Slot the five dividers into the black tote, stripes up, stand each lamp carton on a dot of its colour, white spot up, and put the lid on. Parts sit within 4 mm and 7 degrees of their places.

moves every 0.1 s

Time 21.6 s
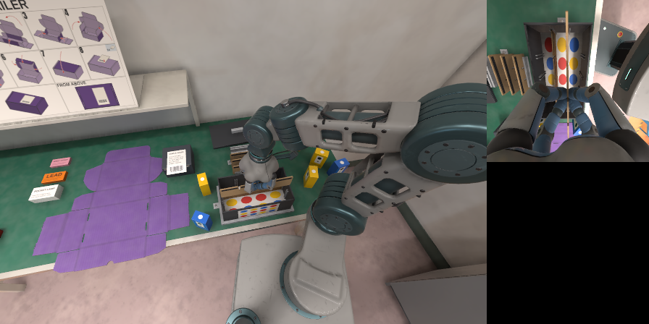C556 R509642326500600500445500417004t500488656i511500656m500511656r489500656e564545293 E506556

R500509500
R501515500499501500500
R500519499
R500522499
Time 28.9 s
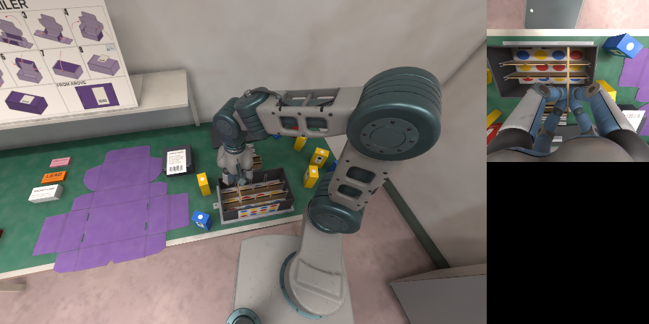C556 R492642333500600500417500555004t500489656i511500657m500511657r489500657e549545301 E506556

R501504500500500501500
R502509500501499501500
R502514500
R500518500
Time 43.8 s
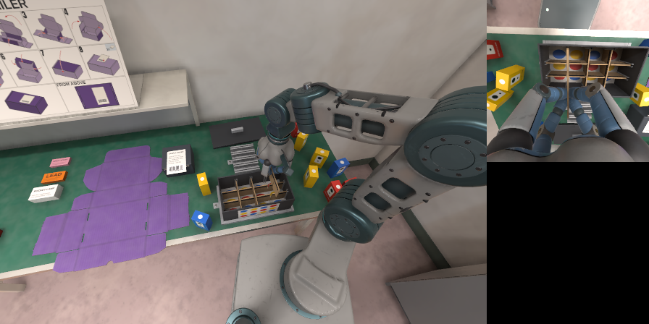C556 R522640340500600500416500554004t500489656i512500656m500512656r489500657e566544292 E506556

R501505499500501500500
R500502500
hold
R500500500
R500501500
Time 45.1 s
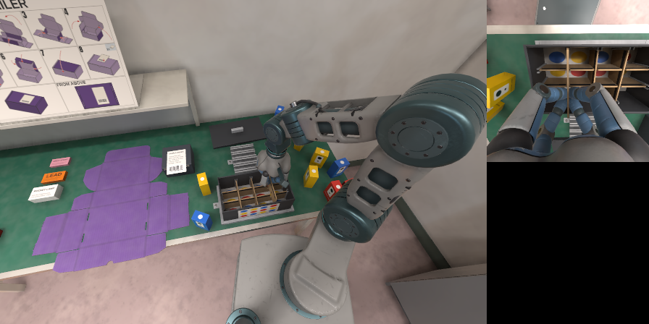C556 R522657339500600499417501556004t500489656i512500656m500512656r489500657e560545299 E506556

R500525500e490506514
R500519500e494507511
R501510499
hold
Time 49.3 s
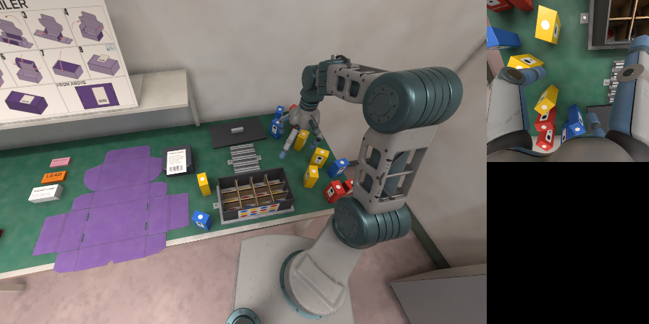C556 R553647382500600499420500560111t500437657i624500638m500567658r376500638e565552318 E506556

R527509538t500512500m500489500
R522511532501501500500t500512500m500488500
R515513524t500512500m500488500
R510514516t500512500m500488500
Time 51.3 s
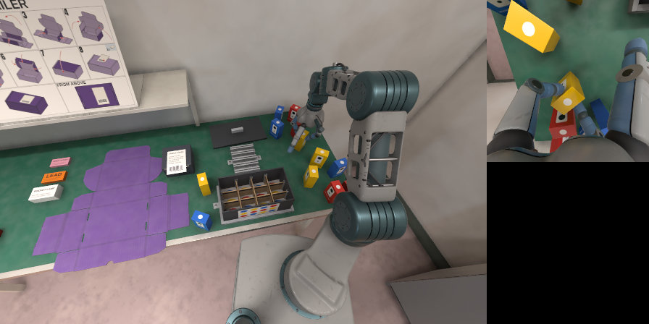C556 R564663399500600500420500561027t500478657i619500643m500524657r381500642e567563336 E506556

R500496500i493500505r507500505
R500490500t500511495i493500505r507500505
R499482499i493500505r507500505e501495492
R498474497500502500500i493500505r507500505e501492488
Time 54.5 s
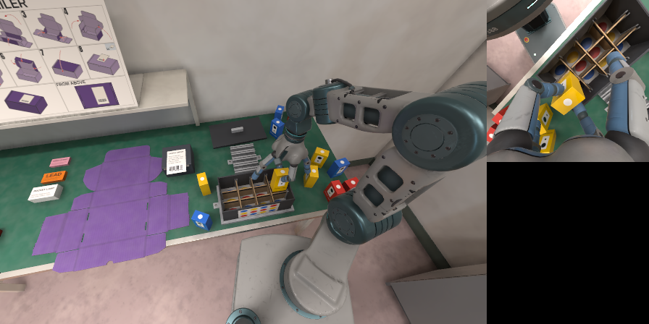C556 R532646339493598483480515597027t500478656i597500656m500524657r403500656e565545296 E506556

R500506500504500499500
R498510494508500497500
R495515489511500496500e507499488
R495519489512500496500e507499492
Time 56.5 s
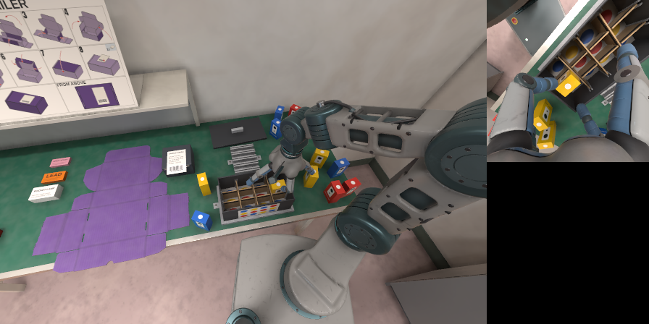C556 R531645335499600502480497598056t500462657i614500646m500537658r386500647e572544288 E506556

R534462501500498499500i511500491r489500491
R549478503499497499500i507500494r492500493
R558492503499496499500i503500497r495500496
R562500503499496499500i502500499
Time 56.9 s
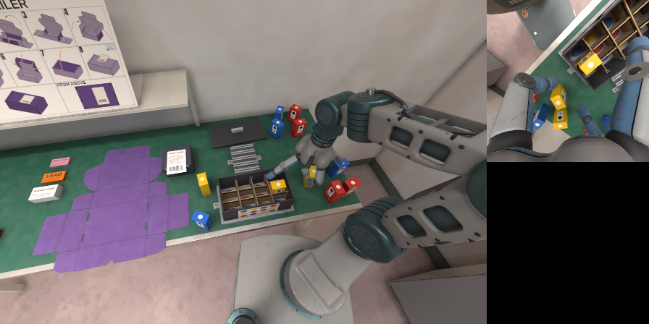C556 R552637337499600502475498597057t500462657i623500639m500538658r377500639e580545275 E507556

R562503503499496499500
R561506503499496499500i501500499e505499494
R561508503499495499500
R560512502500495499500
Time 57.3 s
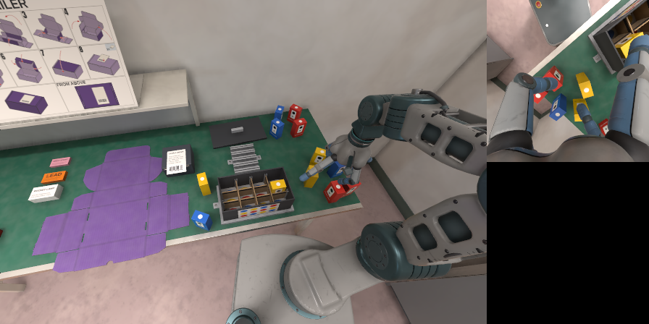C556 R578640338499600500468499595057t500462657i624500638m500538658r376500638e581544272 E506556

R555515503500496499500
R547520503
R538523502500498499500
R525525501
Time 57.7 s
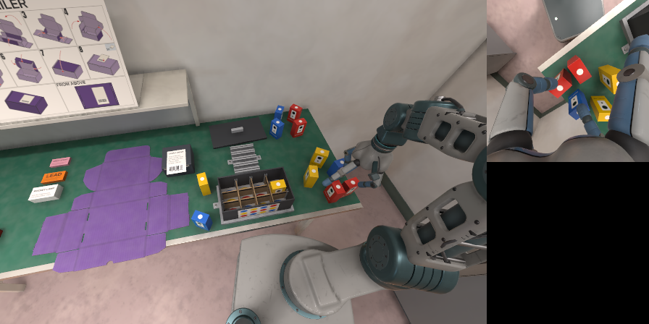C556 R597649339499600499464500593057t500462657i624500638m500538658r376500638e585545278 E506556

R514523501
R506517501
R502511500
R500506500
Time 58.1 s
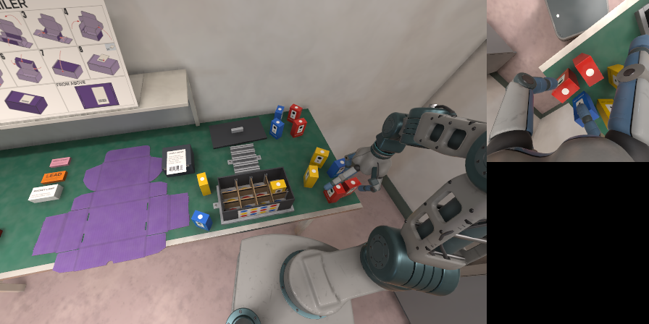C556 R599655339499600500464500593057t500462657i624500638m500538658r376500638e586546283 E506556

hold
hold
hold
R501509499t500511501m500488500
R501518498
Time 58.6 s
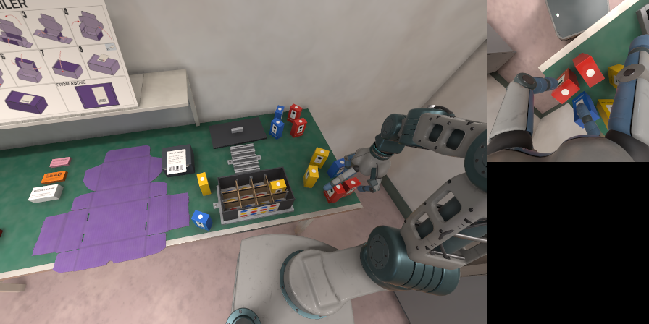C556 R599657339500600500464500593052t500465657i624500638m500535658r376500638e587547284 E506556

R502517498t500512500m500487500
R501509498t500504499m500497499
Rt500506498i499500501m500493497r501500501
R500501500t500509496i496500504m500487494r504500504
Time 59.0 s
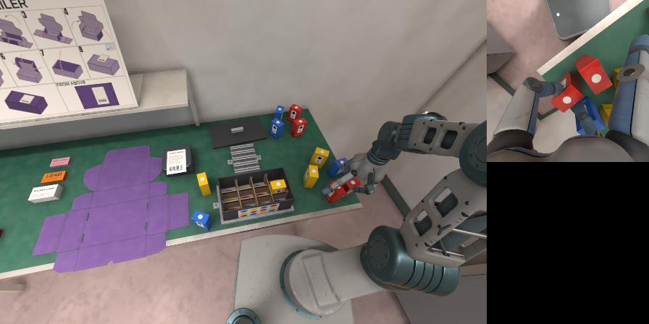C556 R600661338500600500464500593031t500475657i624500638m500525657r376500638e588547287 E506556

Rt500512495i493500506m500481492r507500506
Ri493500506r507500506
R500499500i493500505r507500505
R500495500i493500505m500484492r507500505
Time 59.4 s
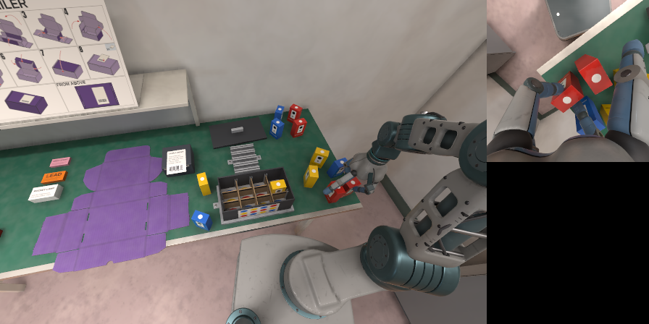C556 R600662338500600500464500593028t500477657i616500645m500523657r384500645e588548287 E506556

R500490500i493500505r507500505
R500482500i493500505r507500505
R500473500i493500505r507500505
R500462500i493500504r506500503
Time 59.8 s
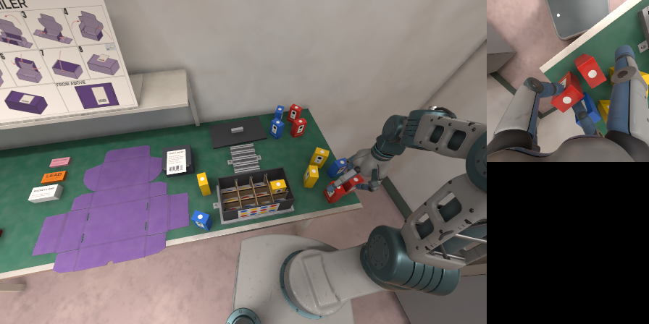C556 R600654338500600500464500593028t500477657i608500651m500523657r392500651e586546282 E506556

R499454500r502500501
R497448500
R491447501i496500502r504500502
R470464503500501500500i495500502r504500502
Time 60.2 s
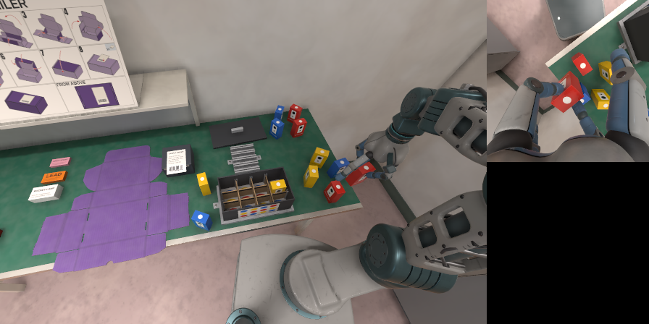C556 R598633338500600500465500594027t500477657i603500653m500523657r395500653e583544271 E506556

R450484506500502500500e496500495
R439497507499504500500i496500502r503500502
R438499506499505500500
R437500507499505501500
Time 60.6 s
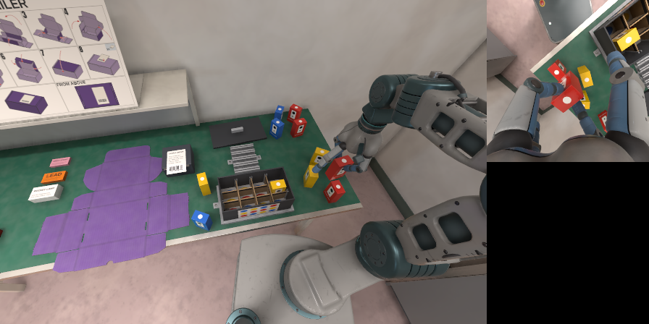C556 R575629341501600500470500595027t500477657i598500656m500523657r400500655e581544271 E506556

R437501507500505501500r500500499
R438502506500505501500
R439502506500504501500
R443502506500504501500r503500501
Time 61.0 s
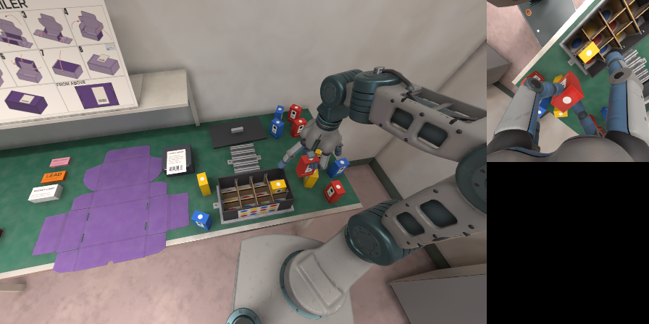C556 R549629343501600500477500597027t500477657i597500656m500523657r400500654e577544280 E506556

R449503506500503501500
R459505505500502501500
R468506503
R480506501
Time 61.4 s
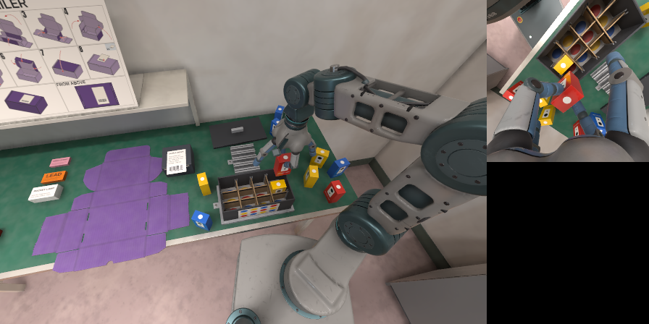C556 R531631345501600500480500598027t500477657i597500656m500523657r403500656e571544289 E507556

R489506501
hold
R499501500
hold
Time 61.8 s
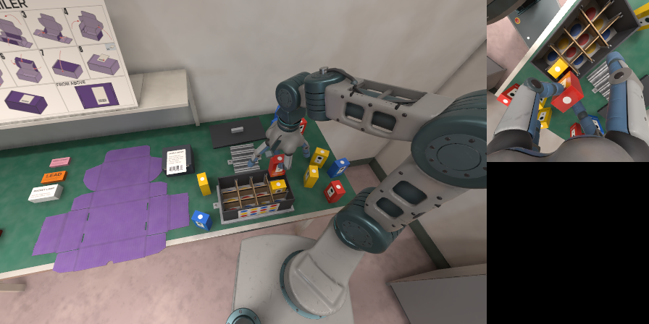C556 R528633345500600500480500598027t500477657i597500656m500523657r403500656e569544291 E506556

hold
R503503503
R505509505
R504519504500501500500
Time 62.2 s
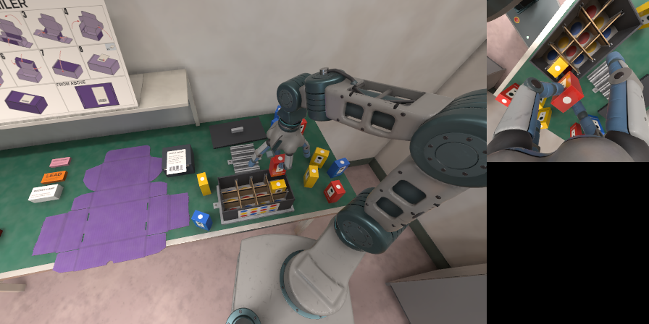C556 R529635346500600500480500598027t500477657i597500656m500523657r403500656e569545292 E506556

R501527502
R500528500
R500525499
R498524497
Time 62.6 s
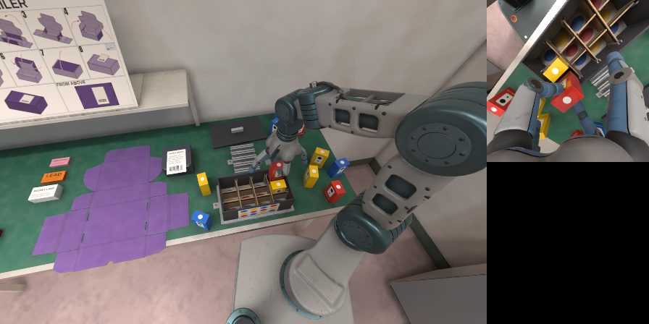C556 R529646347500600500481500598027t500477657i597500656m500523657r403500656e566545296 E507556

R497524495
R497519496
R499511498
R500505499
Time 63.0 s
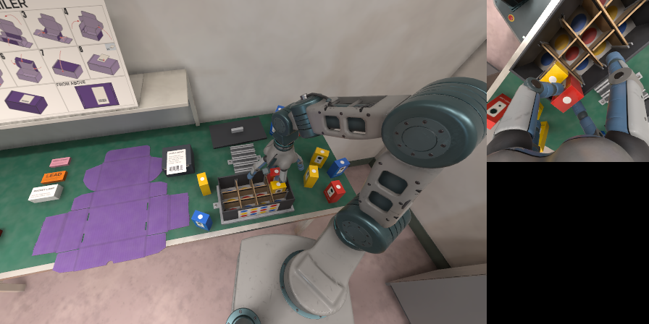C556 R528654345500600500481500598027t500477657i597500656m500523657r403500656e563546299 E506556

hold
hold
Rt500508497m500488495
R500499500t500503499m500496498
R500498500t500499500m500501500
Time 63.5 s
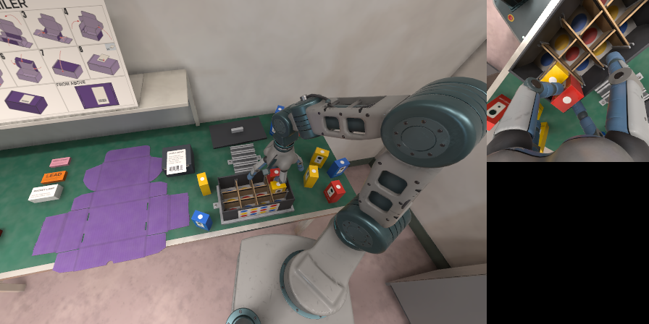C556 R528655345500600500481500598029t500476657i597500656m500524657r403500656e563546299 E506556

R500497501t500497500m500503500
R501493505t500495500m500504500
R502489513500502500500t500486500i513500493m500513500r488500494
R504491531500509500500t500489500i518500489r482500490
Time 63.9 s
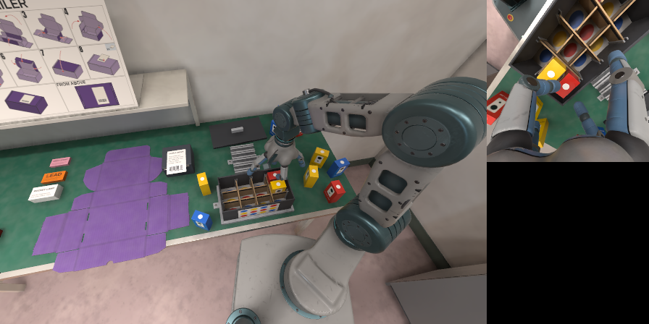C556 R529651349500600500483500599048t500466657i603500653m500532657r397500653e563546299 E507556

R506496549500517500500i518500488m500508500r485500491e491510529
R507499560500525500500i514500490r486500490e489514538
R509500562500531500500i509500493r489500491e489516542
R508501563500533500500i507500494r491500493
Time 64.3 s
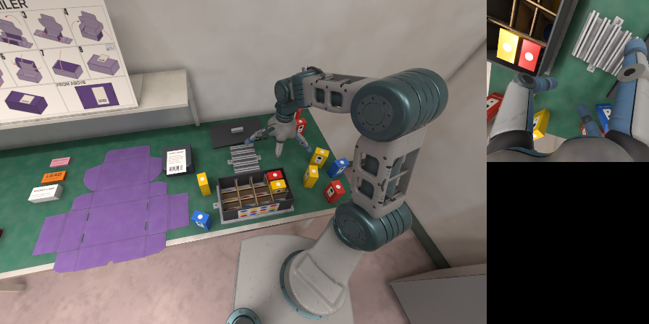C556 R532651374500600499522501598056t500462657i620500641m500537657r380500641e559551314 E506556

R508502564501533500500
R508502564501533500500
R508502561501532500500i502500499r499500499
R507504556501527499500
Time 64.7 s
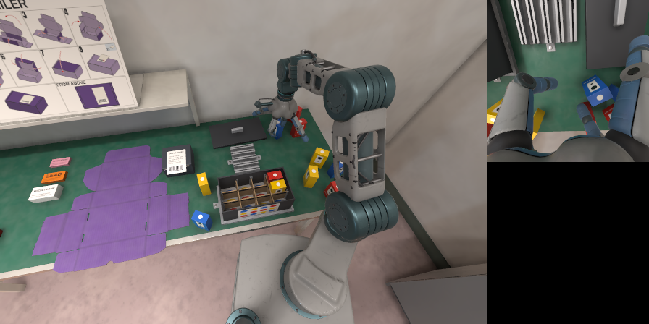C556 R535652400500600498564501577056t500462657i624500638m500537657r376500638e554560334 E506556

R506504548502520499500
R504505539502513500500
R504506530501507500500
R502507519
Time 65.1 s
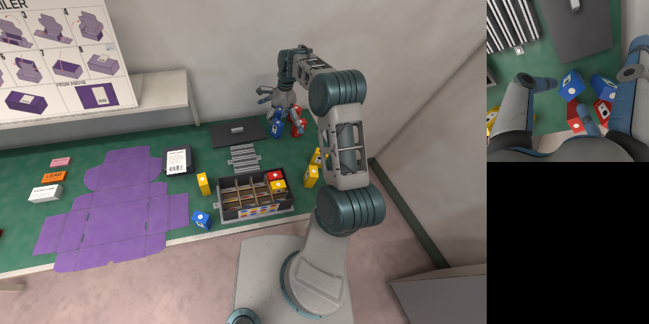C556 R537654416500600499576501565056t500462657i624500638m500537657r376500638e551570347 E506556

R500507509
hold
R500501500
hold
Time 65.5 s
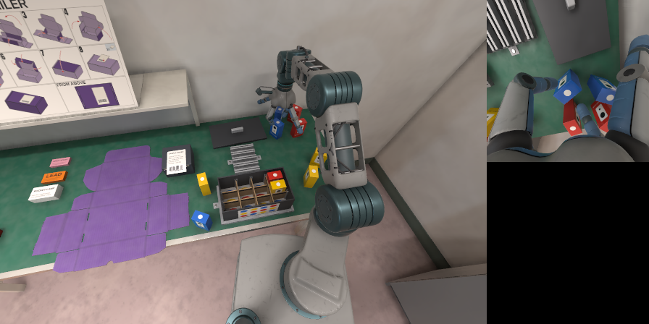C556 R537655417500600499576500565056t500462657i624500638m500537657r376500638e550572349 E506556

R500500500
R500501500t500505500m500495500
R501509500t500511500m500489500
R501517500t500511500m500489500
R501516501t500511500m500489500
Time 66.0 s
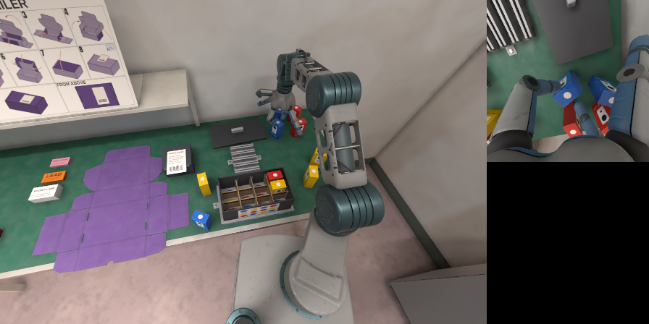C556 R537659417500600499576500565039t500472657i624500638m500529657r376500638e550573349 E506556

R500510500t500503500m500498500
Rt500503499i499500501m500494498r501500501
R500501500t500507497i496500504m500488495r504500504
Rt500511495i493500506m500482492r507500506
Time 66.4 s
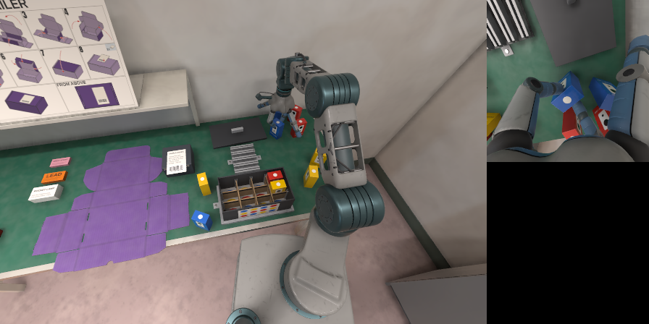C556 R537662417500600500576500565029t500476657i623500639m500524657r377500639e550574350 E506556

Ri493500506m500484492r507500506
Rt500511495i493500505m500484492r507500505
R500495500i493500505r507500505
R500490499i493500505r507500505
